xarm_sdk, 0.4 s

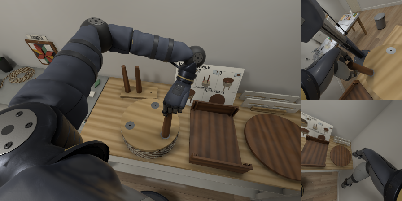R 442 -304 1450, 0 0 -100, 100 0 0, 96, tips 15 -12 123, 21 106 124, 4 106 125, -13 107 122, -28 104 102. L 418 183 1166, 0 0 -100, 100 7 0, 18, tips 16 -25 124, 15 -70 125, 7 -45 63, -10 -43 56, -22 -42 51. Base. Head 37 52. Camera 111 45 1645, 49 37 -78, 60 -80 0
right.set_servo_cartesian([442.4, -303.8, 1449.9, -180.0, 0.0, 90.0])
right.set_gripper_position(850)
right.move_thumb(14.9, -12.1, 123.1)
right.move_index(21.1, 105.6, 124.2)
right.move_middle(4.0, 106.3, 125.3)
right.move_ring(-12.5, 106.7, 121.6)
right.move_little(-28.1, 104.4, 102.2)
left.set_servo_cartesian([418.0, 182.5, 1165.9, 180.0, 0.2, 94.2])
left.set_gripper_position(156)
left.move_thumb(16.4, -24.8, 124.3)
left.move_index(14.7, -70.1, 125.4)
left.move_middle(6.9, -44.8, 62.7)
left.move_ring(-9.8, -43.0, 55.8)
left.move_little(-22.0, -41.6, 51.1)
base.move(0.0, 0.0, 0.0)
head.move(37.1, 51.6)

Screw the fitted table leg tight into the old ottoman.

right.set_servo_cartesian([442.2, -303.2, 1450.4, -180.0, 0.0, 90.0])
right.move_thumb(14.9, -12.0, 123.1)
left.set_servo_cartesian([417.8, 182.8, 1166.1, 179.8, 0.4, 142.1])
left.set_gripper_position(166)
left.move_thumb(15.4, -23.1, 124.3)
left.move_index(14.7, -70.4, 125.4)
left.move_middle(5.9, -44.1, 71.5)
left.move_ring(-9.7, -40.5, 64.1)
left.move_little(-21.0, -39.6, 55.1)
head.move(37.0, 51.6)
